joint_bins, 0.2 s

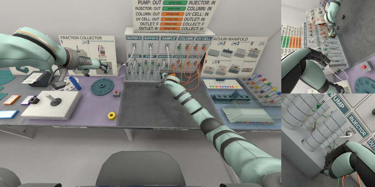R joints 42 22 -26 77 16 -60 59, 666 -172 873, 37 -1 -93, 93 -2 37, 4, tips 13 31 104, 18 48 106, 3 48 105. L joints 121 89 -104 133 88 -47 18, 453 195 1123, 45 22 -86, -43 90 0, 61, tips 12 -2 105, 18 -75 105, 3 -76 105. Torso joints 270. Base. Head 0 46. Camera 123 -1 1392, 62 0 -78, 0 -100 0

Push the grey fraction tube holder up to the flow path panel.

128 128 128 128 128 128 128 14 128 128 128 128 128 128 128 128 128 128 128 128 128 128 128 128 191 128 128 128 128 128 128 128 128 128 128 128 128 128 128 128
